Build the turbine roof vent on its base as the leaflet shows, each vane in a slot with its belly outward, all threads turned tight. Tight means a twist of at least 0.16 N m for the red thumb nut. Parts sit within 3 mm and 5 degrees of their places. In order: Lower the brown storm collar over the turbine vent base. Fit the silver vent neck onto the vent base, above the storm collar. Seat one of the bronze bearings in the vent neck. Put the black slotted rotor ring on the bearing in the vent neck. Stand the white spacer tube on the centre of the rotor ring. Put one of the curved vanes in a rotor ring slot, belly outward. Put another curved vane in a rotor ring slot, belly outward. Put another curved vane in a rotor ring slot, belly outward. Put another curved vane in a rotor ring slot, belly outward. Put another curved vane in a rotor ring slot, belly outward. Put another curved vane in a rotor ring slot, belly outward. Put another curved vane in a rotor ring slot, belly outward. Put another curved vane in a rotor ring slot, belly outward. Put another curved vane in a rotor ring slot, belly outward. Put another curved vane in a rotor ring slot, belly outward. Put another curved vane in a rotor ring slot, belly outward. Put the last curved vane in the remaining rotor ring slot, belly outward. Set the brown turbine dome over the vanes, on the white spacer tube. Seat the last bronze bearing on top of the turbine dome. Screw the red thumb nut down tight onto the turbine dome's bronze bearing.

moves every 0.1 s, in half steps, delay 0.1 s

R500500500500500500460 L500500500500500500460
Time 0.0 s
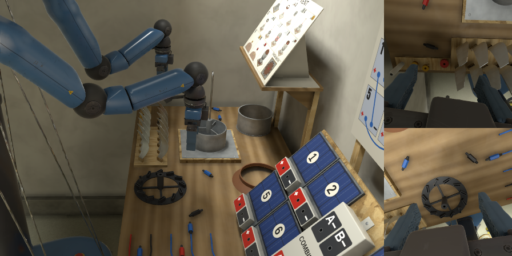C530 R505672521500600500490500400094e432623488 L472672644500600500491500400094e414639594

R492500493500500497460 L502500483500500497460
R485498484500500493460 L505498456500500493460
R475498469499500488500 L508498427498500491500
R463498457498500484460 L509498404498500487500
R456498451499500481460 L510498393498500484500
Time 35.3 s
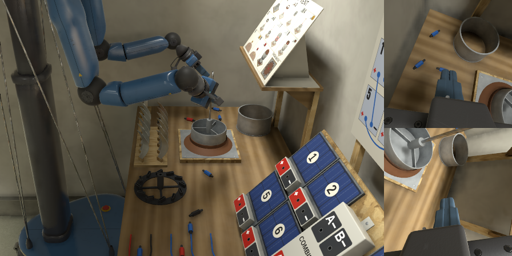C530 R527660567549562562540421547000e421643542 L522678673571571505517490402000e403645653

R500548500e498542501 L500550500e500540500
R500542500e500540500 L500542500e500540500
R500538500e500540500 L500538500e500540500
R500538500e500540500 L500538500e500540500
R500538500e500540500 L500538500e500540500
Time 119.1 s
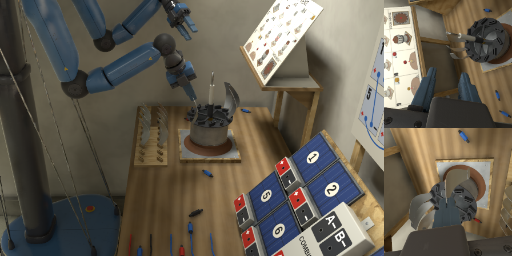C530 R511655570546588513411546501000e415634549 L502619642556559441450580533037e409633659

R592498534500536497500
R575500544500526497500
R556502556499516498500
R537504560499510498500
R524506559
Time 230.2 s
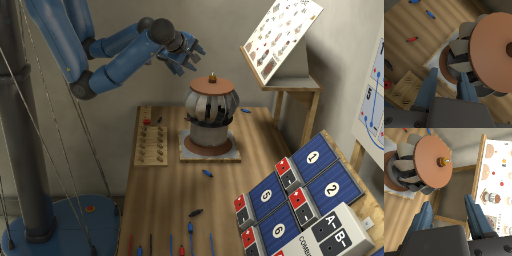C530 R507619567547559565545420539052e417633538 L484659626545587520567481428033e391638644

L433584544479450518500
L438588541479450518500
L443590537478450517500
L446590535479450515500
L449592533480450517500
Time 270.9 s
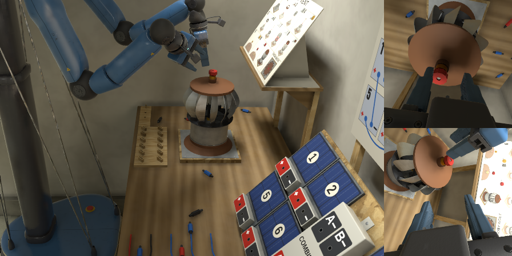C530 R507619567547559565545420539052e417633538 L512636611529595491496510599045e427624636

L423484534492498466500
L435488530494498472500
L452492523496500481500
L474496512
L494500502500500497500
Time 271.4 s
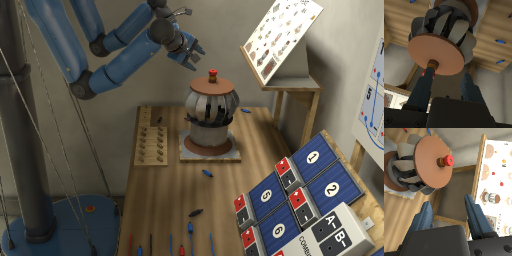C530 R507619567548559565545420540052e417633538 L495632619552584486499517599045e405634643

hold
hold
hold
L498498501
hold
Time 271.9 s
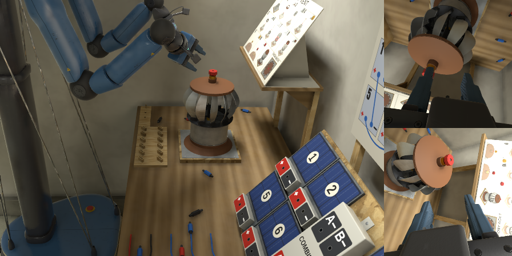C530 R507619567547559565545420539052e417633538 L495633619553584486499517599045e405634643

hold
hold
hold
hold
hold
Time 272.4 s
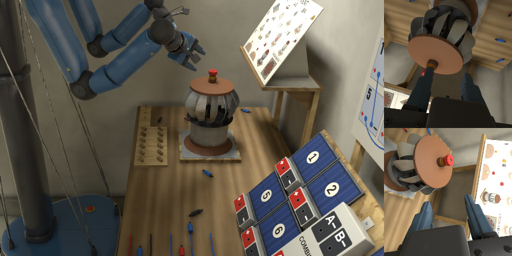C530 R507619567547559565545420539052e417633538 L495632619553584486499517599045e405634643

hold
hold
hold
hold
hold
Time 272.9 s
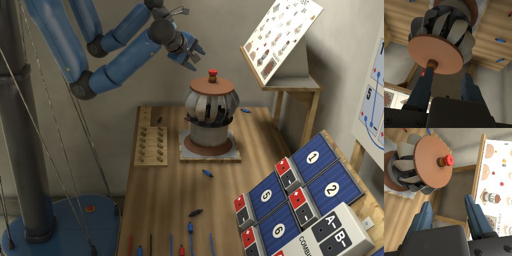C530 R507619567548559565545420540052e417633538 L495632619553584486499517599045e405634643

done
